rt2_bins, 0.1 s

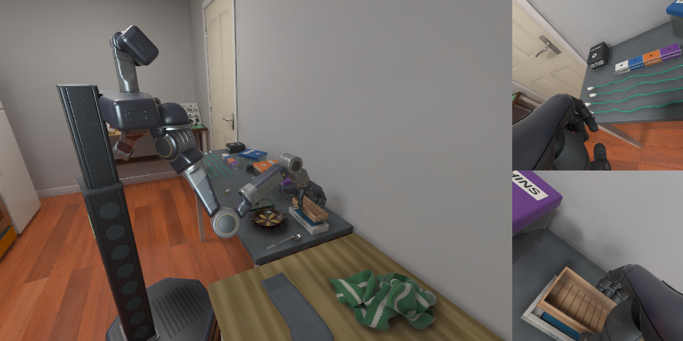R 521 -428 68, 0 0 -100, 96 -28 0, 55, tips 15 11 124, 21 81 125, 4 81 125, -13 81 122, -27 80 109. L 364 479 214, 0 0 -100, -97 -25 0, 8, tips 17 -30 106, 18 -64 108, 7 -44 74, -10 -40 66, -21 -39 60. Base. Camera -192 -915 559, 61 70 -37, 76 -66 1

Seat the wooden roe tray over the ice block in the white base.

0 128 128 128 128 128 128 148 128 128 128 128 128 128 128 128 128 128 128 128 128 128 128 128 128 128 128 128 128 232 128 128 128 128 128 128 128 128 128 128 128 128 128 128 128 128 128 128
